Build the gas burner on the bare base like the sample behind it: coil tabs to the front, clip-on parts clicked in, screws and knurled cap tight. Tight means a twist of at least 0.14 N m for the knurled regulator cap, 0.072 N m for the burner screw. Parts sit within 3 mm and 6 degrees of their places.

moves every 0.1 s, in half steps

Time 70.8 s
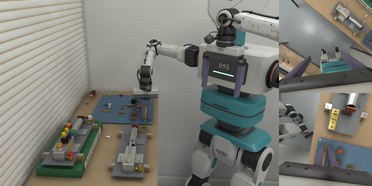C522 R506663563500600500400500499008e521580635 L575589474500600500435500576128e627535421

hold
hold
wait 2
R500478498500496500500
R499458487500490500500
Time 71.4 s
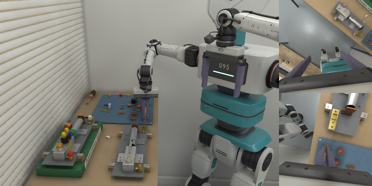C522 R506661563500600500400500498008e521580635 L575589474500600500435500576128e627535421

R494454455500474500500
R491460424500458500500
R488470411500454500500
R489480415500456500500
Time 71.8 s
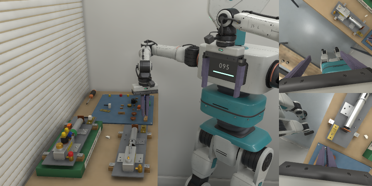C522 R505653549500600500404500472008e509579624 L575589474500600500435500576128e627535421

R493498435500466500500e453490437 Le500500500
R496516458498478501500
R496522481498490501500
R499520496
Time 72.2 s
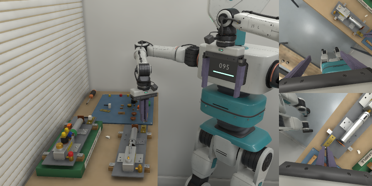C522 R504655539500600500411500455008e502578613 L575589474500600500435500576128e627535421

R500512500
R500506500
hold
hold
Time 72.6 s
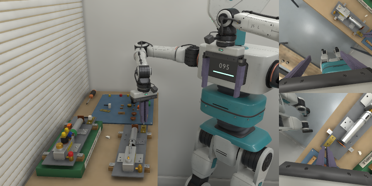C522 R504656539500600500411500455008e502578613 L575589474500600500435500576128e627535421

hold
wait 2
R500506500
R500510502
R500510502
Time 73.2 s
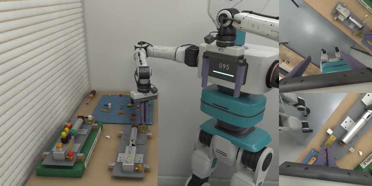C522 R504658539500600500411500455008e502579613 L575589474500600500435500576128e627535421

R500508500
R500508500
R500510500
R500514500
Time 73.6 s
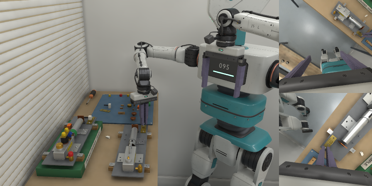C522 R504660539500600500411500455008e502579613 L575589474500600500435500576128e627535421

R500516498
R500514500
R500508500
hold
hold
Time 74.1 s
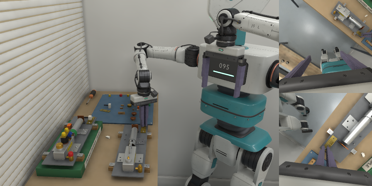C522 R504662539500600500411500455008e501580613 L575589474500600500435500576128e627535421

R500502500500528500500
R500502500500556500500
R500502500500574500500
R500502500500582500500
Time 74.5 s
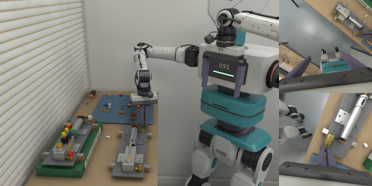C522 R504662539500600500401500488008e501580613 L575589474500600500435500576128e627535421

R500502500500586500500
R500502500500586500500e498496500
R500502500500580500500
R500502500500568500500
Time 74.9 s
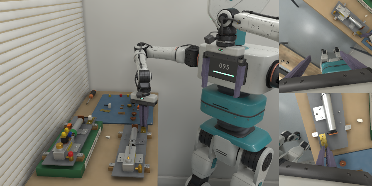C522 R504662539500600500412500547008e501580613 L575589474500600500435500576128e627535421

R500502500500542500500
hold
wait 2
R500502500500500500510
R500502500500500500507
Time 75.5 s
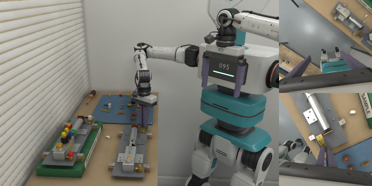C522 R504662539500600500422500563008e501580613 L575589474500600500435500576128e627535421

hold
hold
hold
hold
R500496500
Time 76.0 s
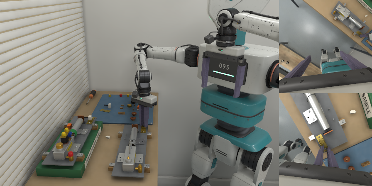C522 R504662539500600500422500563015e501580613 L575589474500600500435500576128e627535421

R500486500
R498484500
hold
R500498500
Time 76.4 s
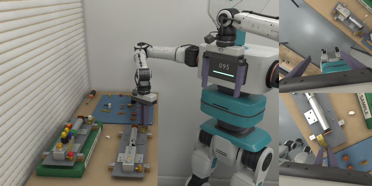C522 R504660539500600500422500563015e502580613 L575589474500600500435500576128e627535421

hold
R500500500
R500500500500482500485
R500500500500448500500
R500500500500418500500
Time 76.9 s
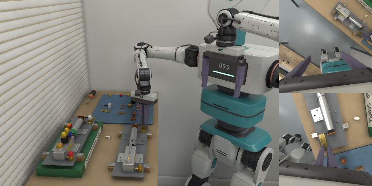C522 R504660539500600500409500541000e502580613 L575589474500600500435500576128e627535421

R500500500500400500500
R500500500500392500500e498494500
R500500500500390500500
R498500500500390500500
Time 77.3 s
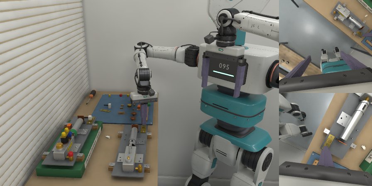C522 R504660539500600500407500463000e502579613 L575589474500600500435500576128e627535421

R500502502500390500500
R500500500500390500500
R500500500500390500500
R500500500500392500500e498494500
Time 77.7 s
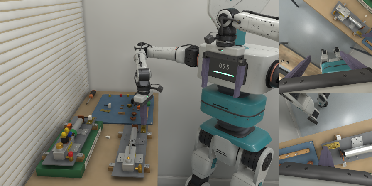C522 R504660539500600500464500407000e502580613 L575589474500600500435500576128e627535421

R500500500500392500500
R500500500500390500500
R500502500500390500500
R500500500500390500500
